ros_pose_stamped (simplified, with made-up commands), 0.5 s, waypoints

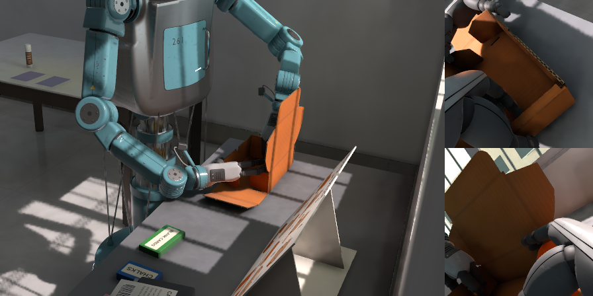R 438 -114 64, -11 98 -14, 97 13 18, 96, tips 15 -20 119, 21 112 122, 4 114 121. L 429 58 27, -6 29 -96, -19 94 29, 17, tips 15 -27 125, 15 -74 125, 7 -44 74. Base. Camera 1202 -1305 763, -52 74 -42, 80 59 5
right_pose: {position: {x: 0.4384, y: -0.1144, z: 0.0635}, orientation: {x: -0.449, y: -0.606, z: -0.481, w: 0.447}}
right_gripper: {position: 0.0960}
right_thumb: {thumb_x: 0.0152, thumb_y: -0.0197, thumb_z: 0.1187}
right_index: {index_x: 0.0210, index_y: 0.1117, index_z: 0.1217}
right_middle: {middle_x: 0.0043, middle_y: 0.1138, middle_z: 0.1211}
left_pose: {position: {x: 0.4288, y: 0.0583, z: 0.0266}, orientation: {x: 0.097, y: -0.984, z: -0.147, w: 0.016}}
left_gripper: {position: 0.0172}
left_thumb: {thumb_x: 0.0153, thumb_y: -0.0267, thumb_z: 0.1247}
left_index: {index_x: 0.0147, index_y: -0.0740, index_z: 0.1251}
left_middle: {middle_x: 0.0067, middle_y: -0.0438, middle_z: 0.0744}
base: {forward: 0.0000, left: 0.0000, turn_left: 0.000}

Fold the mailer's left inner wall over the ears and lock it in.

right_pose: {position: {x: 0.4379, y: -0.1136, z: 0.0607}, orientation: {x: -0.452, y: -0.602, z: -0.477, w: 0.453}}
right_thumb: {thumb_x: 0.0151, thumb_y: -0.0196, thumb_z: 0.1187}
right_index: {index_x: 0.0217, index_y: 0.1155, index_z: 0.1187}
right_middle: {middle_x: 0.0011, middle_y: 0.1115, middle_z: 0.1213}
left_pose: {position: {x: 0.4271, y: 0.0639, z: 0.0253}, orientation: {x: 0.097, y: -0.984, z: -0.147, w: 0.017}}
left_gripper: {position: 0.0000}
left_thumb: {thumb_x: 0.0172, thumb_y: -0.0500, thumb_z: 0.1167}
left_index: {index_x: 0.0177, index_y: -0.0515, index_z: 0.1191}
left_middle: {middle_x: 0.0067, middle_y: -0.0440, middle_z: 0.0719}
base: {forward: 0.0000, left: -0.0001, turn_left: 0.000}
